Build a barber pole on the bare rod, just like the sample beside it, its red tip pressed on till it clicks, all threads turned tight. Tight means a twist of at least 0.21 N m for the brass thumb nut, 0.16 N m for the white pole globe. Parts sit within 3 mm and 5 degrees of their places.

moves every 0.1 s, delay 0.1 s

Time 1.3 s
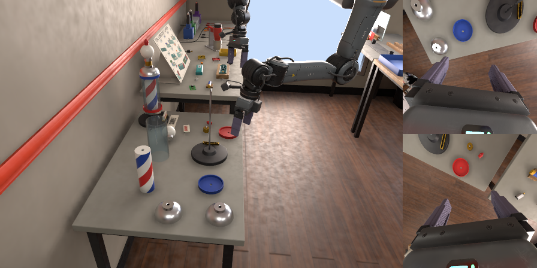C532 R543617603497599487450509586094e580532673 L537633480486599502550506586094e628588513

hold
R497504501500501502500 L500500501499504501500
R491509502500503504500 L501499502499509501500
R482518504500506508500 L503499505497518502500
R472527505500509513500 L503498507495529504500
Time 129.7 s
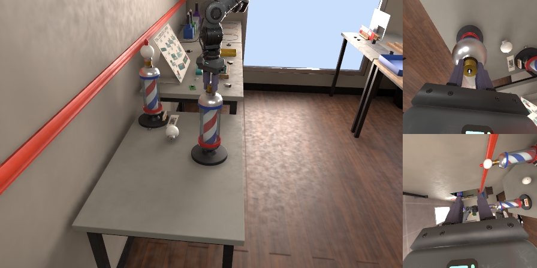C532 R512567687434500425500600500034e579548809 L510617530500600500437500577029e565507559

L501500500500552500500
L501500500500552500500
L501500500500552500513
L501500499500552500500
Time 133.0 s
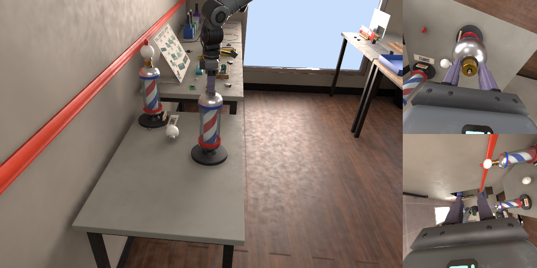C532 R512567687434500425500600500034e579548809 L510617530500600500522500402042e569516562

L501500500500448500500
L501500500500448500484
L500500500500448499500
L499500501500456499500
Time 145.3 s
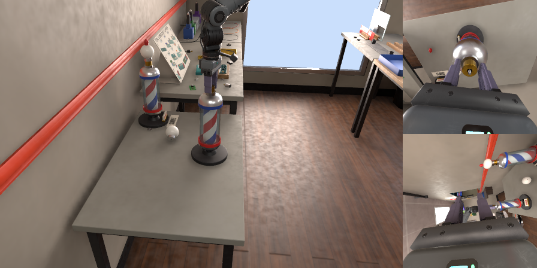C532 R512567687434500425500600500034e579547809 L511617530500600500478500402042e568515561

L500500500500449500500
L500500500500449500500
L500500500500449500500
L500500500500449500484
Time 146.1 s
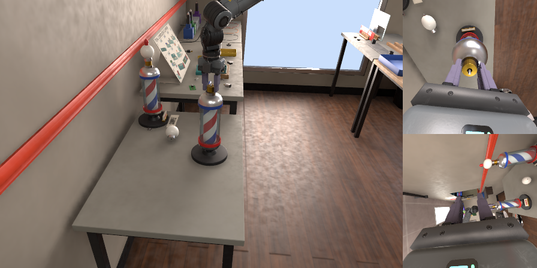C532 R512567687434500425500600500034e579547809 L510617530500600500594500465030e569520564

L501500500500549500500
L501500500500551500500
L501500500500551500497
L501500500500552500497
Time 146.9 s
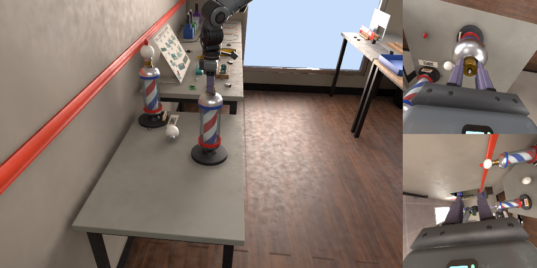C532 R512567687434500425500600500034e579547809 L510618530500600500471500404029e567514561

L501500499500551500500
L501500499500552500500
L501500499500552500500
L501500499500551500500
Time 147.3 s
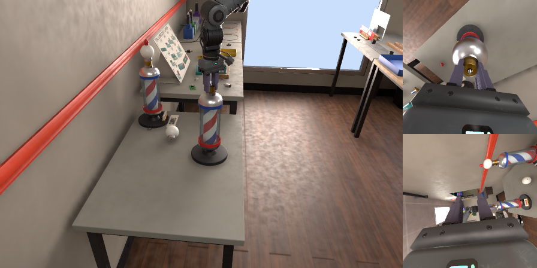C532 R512567687434500425500600500034e579547809 L510618530500600501412500453029e566511560

L501500499499551500500
L501500499500552500500
L501500499500552500500
L501500499500551500500
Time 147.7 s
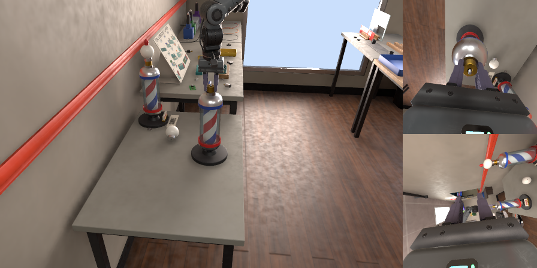C532 R512567687434500425500600500034e579547809 L510618530500600501405500530029e565509560

L501500499500551500500
L500500499500552501500
L500500499500551501500
L500500499500551500500
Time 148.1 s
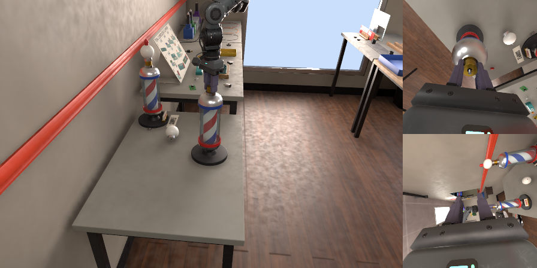C532 R512567687434500425500600500034e579547809 L510618530500600501454500589029e564507559

L500500499500551500500
L501500499500551500500
L501500499500551500500
L500500499500552500513
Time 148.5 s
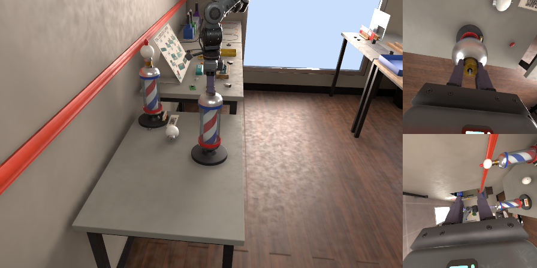C532 R512567687434500425500600500034e579547809 L510618530500600500530500595029e563505559

L500500500500552500500
L500500500500548500500
L500500500500529500500
L500500500500510500500
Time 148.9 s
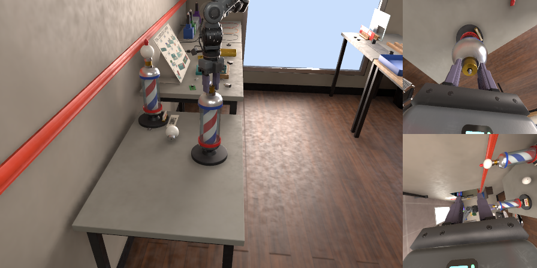C532 R512567687434500425500600500034e579547809 L511618530500600500586500552042e563504559

hold
hold
hold
hold
L500500500500477500500
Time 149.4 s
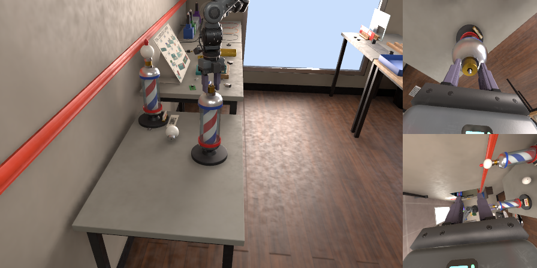C532 R512567687434500425500600500034e579547809 L511618530500600500588500548042e563504559

L500500500500455500500
L500500500500448500500
L500500500500447500500
L500501501500447500500
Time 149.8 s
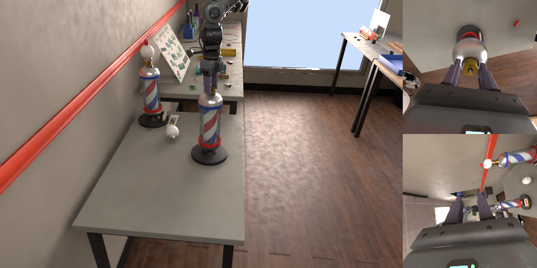C532 R512567687434500425500600500034e579547809 L511618530500600500531500595042e563506559

L500501501500447500500
L500500500500447500500
L500499499500447500500
L500500499500447500500
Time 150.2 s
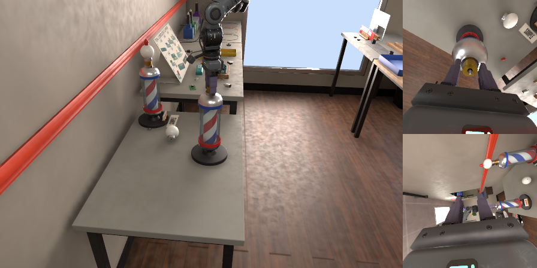C532 R512567687434500425500600500034e579547809 L511618530500600501453500588042e564507559

L500500500500447500500
L500500501500447500500
L500500501500447500500
L500500500500448500500
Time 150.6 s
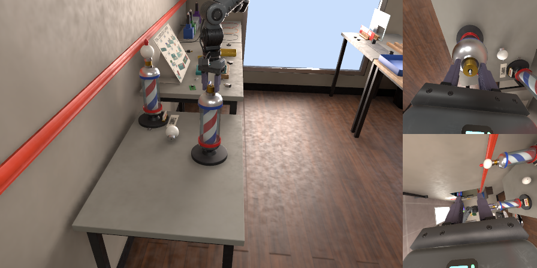C532 R512567687434500425500600500034e579547809 L510618530500600501403499526042e566509560

L500500500500448499500
L500500500500447500500
L500500500500447500500
L500500500500447500500
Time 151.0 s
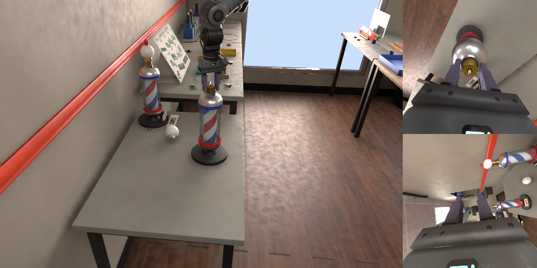C532 R512567687434500425500600500034e579547809 L511618530500600500415500448042e567512560

L500500500500447500500
L500500500500447500500
L500500500500447500500
L500501500500447500500
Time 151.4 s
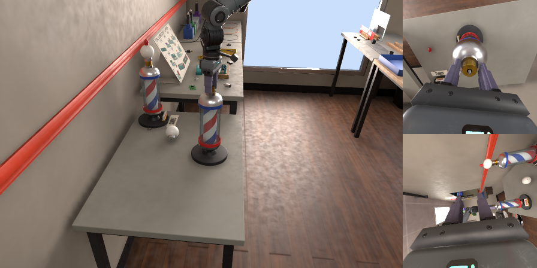C532 R512567687434500425500600500034e579547809 L510618530499600500480500402042e568515561

L500501500500448499500
L500500500500448500500
L500500500500447500500e501504502
L501500500500447500500
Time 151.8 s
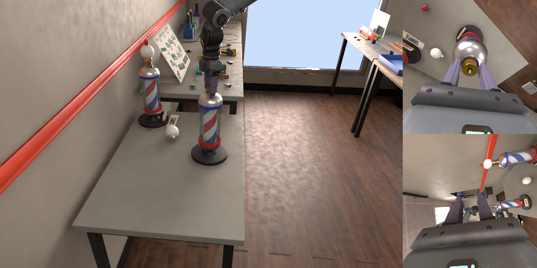C532 R512567687434500425500600500034e579547809 L511618530500600500557500418042e569518562

L499499500500447500486
L501500500500447500500
L500500500500455500500
L500501500500493500500
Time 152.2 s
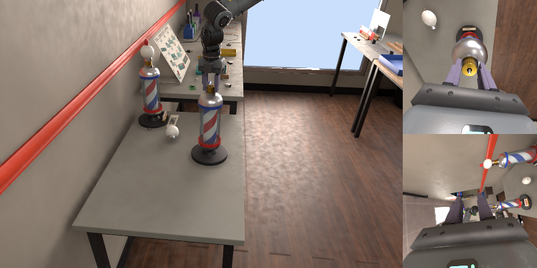C532 R512567687434500425500600500034e579547809 L510618530500600500598500480031e569521564

L501500499500532500500
L501500499500550500500
L500500499500554500497
L500500499500555500500
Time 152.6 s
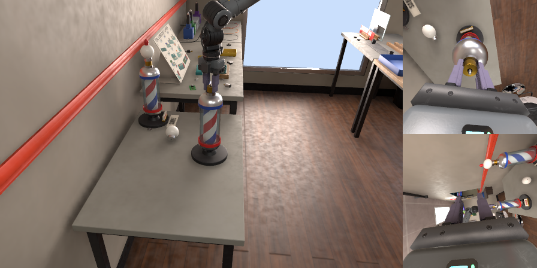C532 R512567687434500425500600500034e579547809 L510618530500600500568500427031e568518563

L501500499500555500500
L501500499500554500500
L501500499500554500500
L501500499500554500500
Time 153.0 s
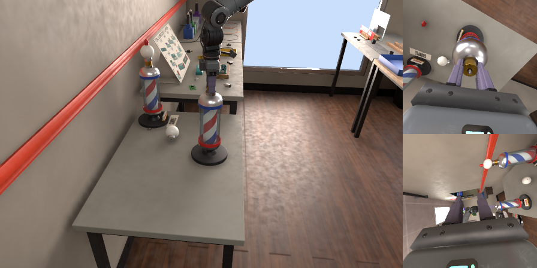C532 R512567687434500425500600500034e579547809 L510618530500600500493500400031e568515561

L501500499500553500500
L501500499500553500500
L501500499500554500500
L501500499500554500500
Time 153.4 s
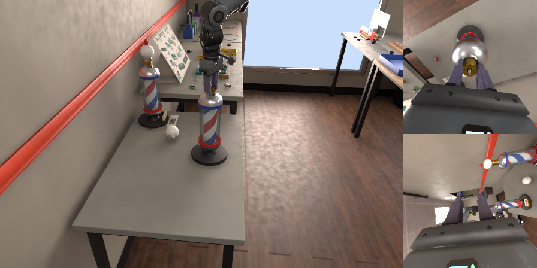C532 R512567687434500425500600500034e579547809 L510618530500600501422500437031e566512561

L501500499500553500500
L501500499500553500500
L501500499500554501500
L501500499500554501500
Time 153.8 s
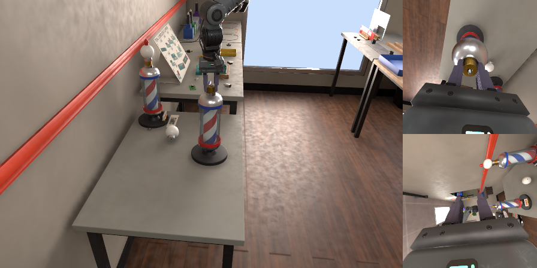C532 R512567687434500425500600500034e579547809 L510618530500600501401500514031e565510560

L501500499500553500500
L501500499500553500500
L501500499500553500500
L501500499500553500500
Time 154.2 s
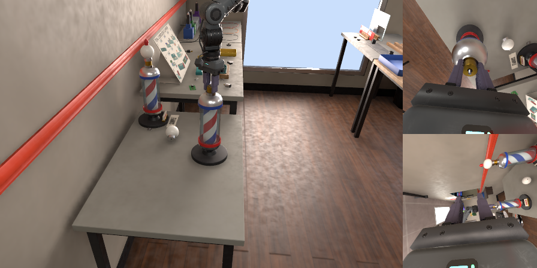C532 R512567687434500425500600500034e579547809 L510618530500600501442500581031e564508560

L501500499500554501500
L501500499500553501500
L501500499500553500500
L501500499500553500500
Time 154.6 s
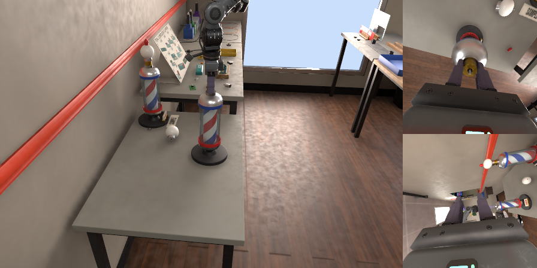C532 R512567687434500425500600500034e579547809 L510618530500600500520500598031e563506559

L501500499500550500490
L501500499500533500500
L501500500500516500500
L500500500500515500500
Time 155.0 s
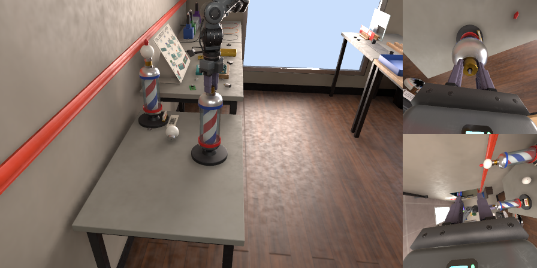C532 R512567687434500425500600500034e579547809 L511618530500600500565500576031e563504559

L500500500500522500500
L500500500500523500500
L500500500500521500500
L500500501500513500500
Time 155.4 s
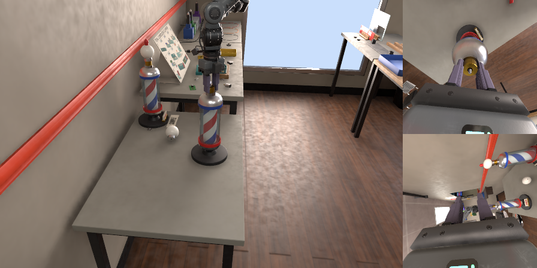C532 R512567687434500425500600500034e579547809 L511618530500600500585500553031e563504559

hold
hold
L500500501500501500525
hold
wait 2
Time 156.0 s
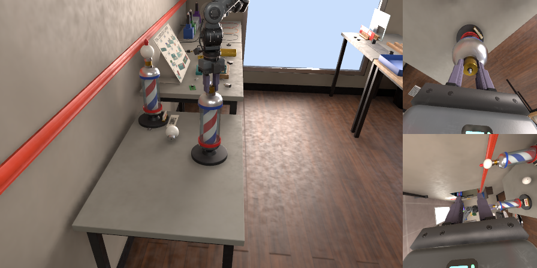C532 R512567687434500425500600500034e579547809 L511618530500600500587500549031e563504559

hold
hold
hold
hold
L500495500
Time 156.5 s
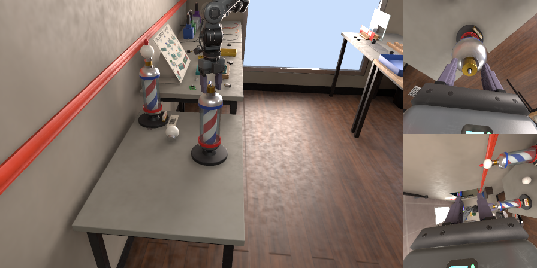C532 R512567687434500425500600500034e579547809 L511618530500600500587500549056e563504559

L500488500
L499479500500498500500
L497473501499495501534
L491471504496488503500
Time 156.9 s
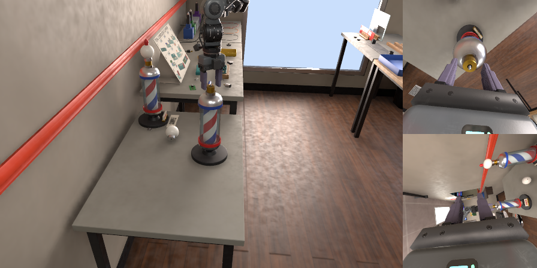C532 R512567687434500425500600500034e579547809 L510611530500600499586501551056e566498556

L485474508494480505500
L480481513494475507500
L476489516493472508500
L473497520493470509500
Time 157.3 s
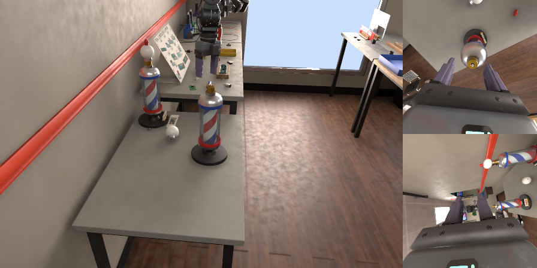C532 R512567687434500425500600500034e579547809 L503601534493599489565513575082e569493555

L472504523493470511500
L473508523494470513500
L474512523495470514500
L475513523495471515500
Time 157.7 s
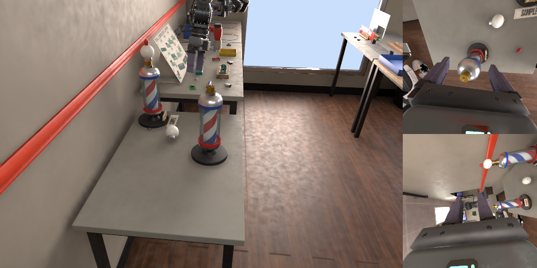C532 R512567687434500425500600500034e579547809 L491603544484595474522529593090e564499557

L476514523496472516500
L477516522497472517500
L476517522497473518500
L476518523498474519500
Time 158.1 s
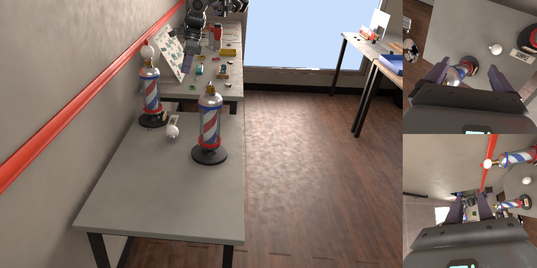C532 R512567687434500425500600500034e579547809 L480610554476588460473534590090e558510563

L477518522499474520500e484525519
L478517521499475521500
L478515521499477521500
L482514519500481519500
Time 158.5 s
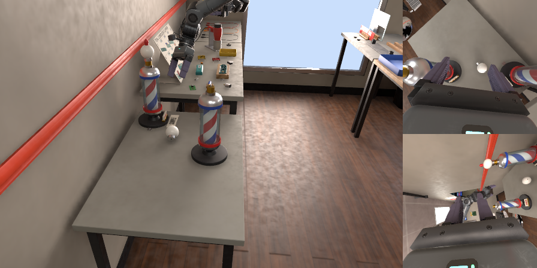C532 R512567687434500425500600500034e579547809 L470617564468579447432520571090e551522572

L484512516500484517500
L489508511500488513500
L493505508500492509500
L496502503500496505500
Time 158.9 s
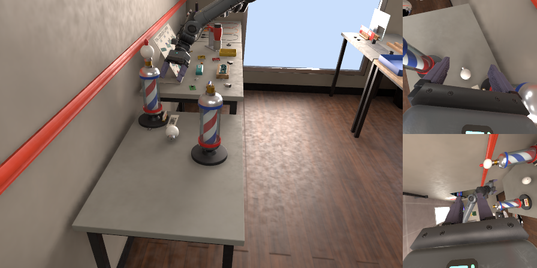C532 R512567687434500425500600500034e579547809 L464622570464571439415502553090e549528579

L498501501
hold
L499500501500500500500
hold
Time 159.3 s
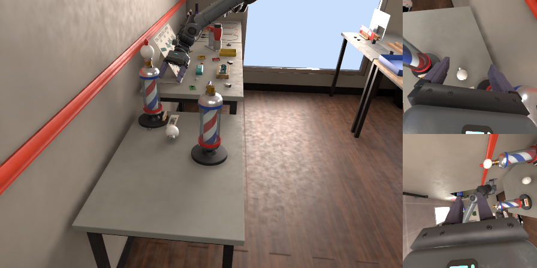C532 R512567687434500425500600500034e579547809 L463622570463570438414500551090e548529579

hold
hold
R500503500e500503500 L500503500e500503499
R500508500e500508500 L500508500e500508499
R500513500e500514500 L501513500e500513499
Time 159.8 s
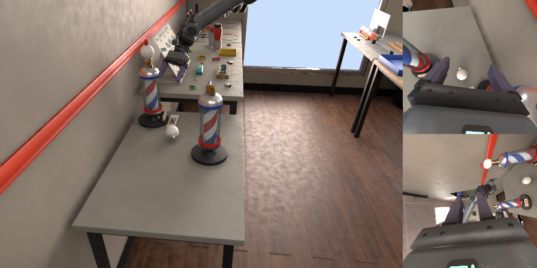C532 R512569687434500425500600500034e579549809 L463623571463570438414500551090e548530579

R500517500e500518500 L500518500e500518500
R500522500e500521499 L500522500e499521501
R500527500e501522498 L500527500e498523503
R500524500e501521499 L500524500e499521502
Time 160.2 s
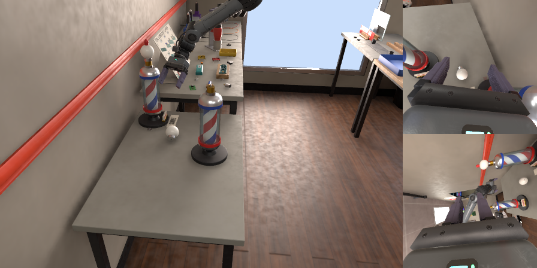C532 R512578687434500425500600500034e580558809 L463632571463570438414500551090e548539580

R500520500e500520500 L500520500e500520500
R500519500e500520501 L500518500e501520499
R500520500e500520500 L500520500e501520499
R500521500e500520500 L500521499e500520500
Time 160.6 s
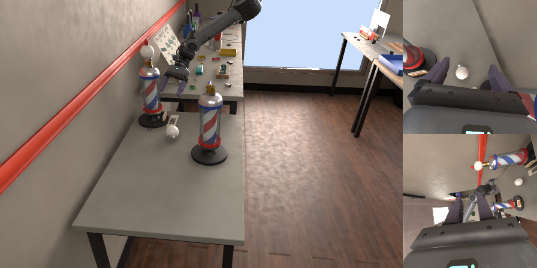C532 R512587687434500425500600500034e580567809 L463642571463570438414500551090e548549580

R500519500e500520500 L500519499e500519499
R500519500e500520501 L500519500e500519499
R500520500e500520500 L500520500e500520500
R500521500e500520500 L500521500e500521500
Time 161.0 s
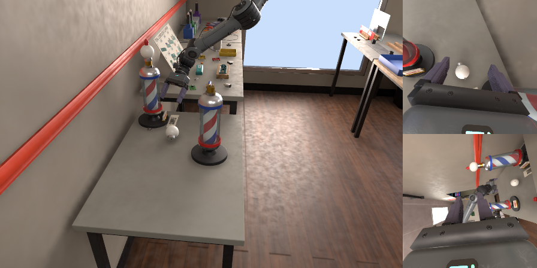C532 R512596687434500425500600500034e580576809 L463651571463570438414500551090e548557580

R500520500e500520500 L500520500e500520500
R500519500e500520500 L500519500e500520499
R500519500e500520500 L500519500e501520499
R500520500e500520500 L500520500e501520499
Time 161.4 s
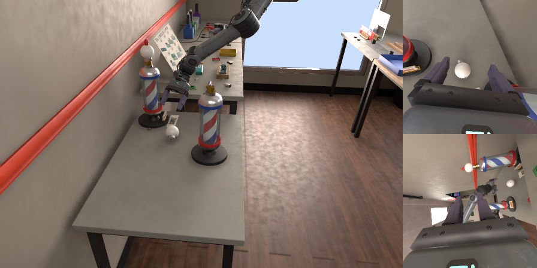C532 R512605687434500425500600500034e580585809 L463660571463570438414500551090e548567580

R500521500e500520500 L500521500e500520500
R500520500e500520500 L500520500e500520500
R500517500e500519501 L500517500e501519499
R500513500e499518502 L500513500e501517497
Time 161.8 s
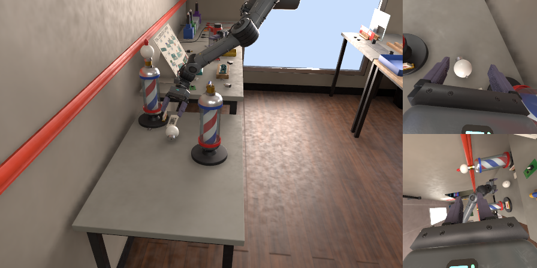C532 R512614687434500425500600500034e580594809 L463669571463570438414500551090e548575580

R500508500e499511502 L500508500e501510497
hold
hold
hold
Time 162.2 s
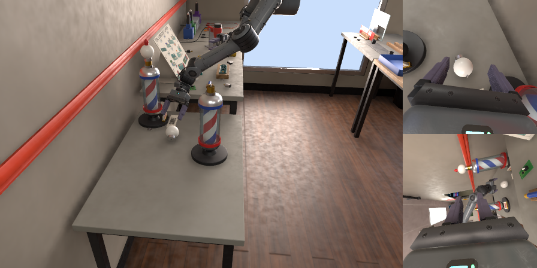C532 R512617687434500425500600500034e579597809 L463672570463570438414500551090e548578579

hold
hold
R500500500 L500503500
L500507500
L500513501
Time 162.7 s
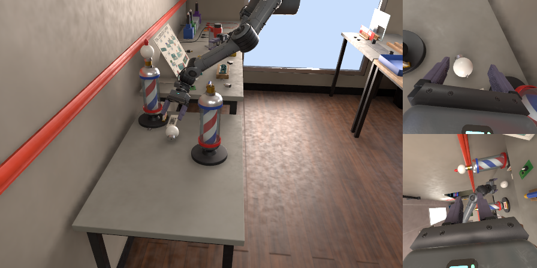C532 R512617687434500425500600500034e579597809 L463673570463570438414500551090e548579580

L500517500
L500518500
L501516500
L501512500
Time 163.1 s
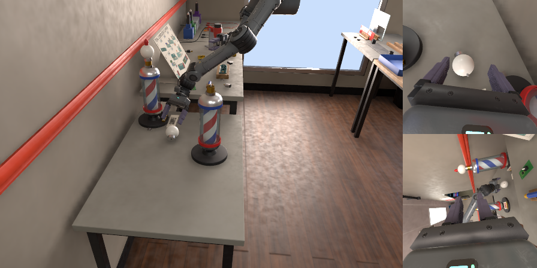C532 R512617687434500425500600500034e579597809 L463680571463570438414500551090e546582584

L500509500
L500505500
L500502501
hold
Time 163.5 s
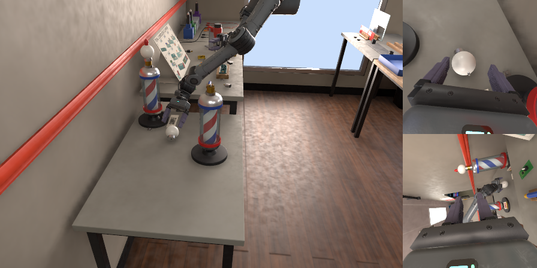C532 R512617687434500425500600500034e579597809 L463683571463570438414500551090e545583586

hold
hold
L502497501500501500500
L505494502500503500500
L508493502500506500500
